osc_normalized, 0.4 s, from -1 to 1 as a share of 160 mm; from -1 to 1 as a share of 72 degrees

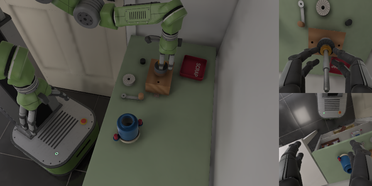R 373 -108 236, 0 0 -100, 0 100 0, 126, tips 18 -74 147, 18 74 147, -18 74 147, -18 -74 147. L 567 351 142, 0 0 -100, -44 90 0, 37, tips 19 26 146, 18 -27 147, -18 -25 146, -18 25 146. Base. Camera 824 -256 918, -29 45 -84, 85 53 0

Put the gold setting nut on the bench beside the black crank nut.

[0.000, 0.000, 0.000, 0.000, 0.000, 0.000, -1.00, 0.000, 0.000, 0.000, 0.000, 0.000, 0.000, 0.000, 0.000, 0.000, 0.000, 0.000, 0.000, -0.007, -0.097, 0.004, -0.002, 0.000, -0.711, 0.42, 0.000, 0.000, 0.000, 0.000, 0.000, 0.000, 0.000, 0.000, 0.000, 0.000, 0.000, 0.000, 0.000, 0.000, 0.000]
